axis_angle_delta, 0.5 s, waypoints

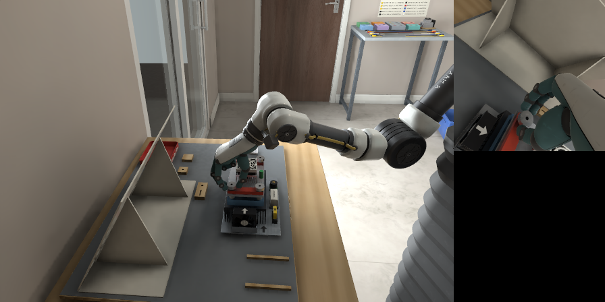R 574 -273 953, 0 1 -100, 98 -19 0, 21, tips 15 28 124, 24 64 125, 6 65 125, -10 43 56, -22 42 51. Base. Camera 703 396 1466, -15 -84 -52, -98 19 -2

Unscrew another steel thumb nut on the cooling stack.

position: 0.1 0.0 -0.1; rotation: -0.01 0.01 -1.00 60.8; gripper: 2.0; thumb: 0.0 0.2 0.0; index: 0.0 0.0 0.0; middle: 0.0 0.0 0.0; ring: 0.0 0.0 0.0; little: 0.0 0.0 0.0
base: 0.0 0.0 0.0
